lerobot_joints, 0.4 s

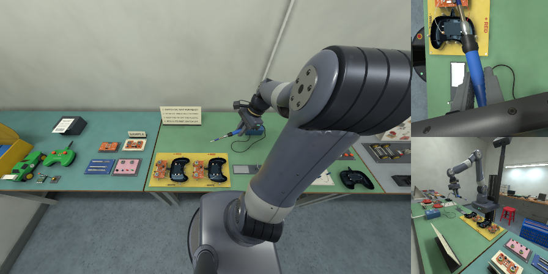R joints 11 21 99 17 70 -125, 410 -6 226, -10 29 -95, 95 30 -1, 17. Torso joints 525. Base. Head 0 54. Camera 13 154 740, 58 0 -81, 0 -100 0
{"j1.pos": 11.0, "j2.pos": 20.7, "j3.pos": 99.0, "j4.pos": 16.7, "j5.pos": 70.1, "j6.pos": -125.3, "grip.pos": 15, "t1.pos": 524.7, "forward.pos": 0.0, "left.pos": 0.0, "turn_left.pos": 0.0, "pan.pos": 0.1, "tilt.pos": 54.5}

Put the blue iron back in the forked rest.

{"j1.pos": 26.8, "j2.pos": 29.9, "j3.pos": 95.4, "j4.pos": 19.5, "j5.pos": 72.7, "j6.pos": -139.4, "grip.pos": 0, "t1.pos": 524.7, "forward.pos": 0.0, "left.pos": 0.0, "turn_left.pos": 0.0, "pan.pos": 0.2, "tilt.pos": 54.4}
